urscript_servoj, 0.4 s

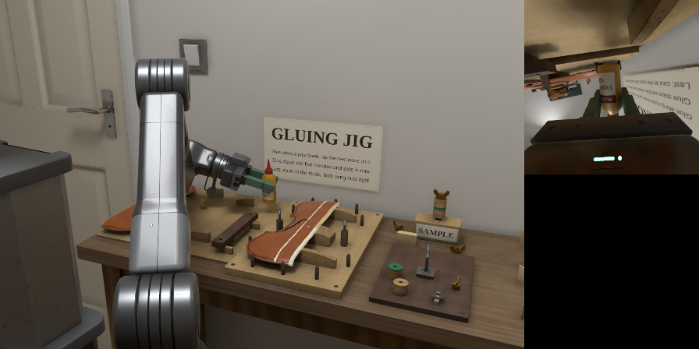R joints -36 54 76 -68 91 -41, 637 132 84, 34 -90 -28, 94 32 11, 34. Torso joints 302. Base. Camera -416 -460 507, 82 48 -31, 50 -86 -1
servoj([-0.6252, 0.9371, 1.3292, -1.1844, 1.5851, -0.7227])
rq_move(176)
set_torso([0.302])
set_base([0.000, 0.000, 0.0000])

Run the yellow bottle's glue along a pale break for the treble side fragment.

servoj([-0.5801, 0.8249, 1.4358, -1.1809, 1.5666, -0.0803])
rq_move(188)
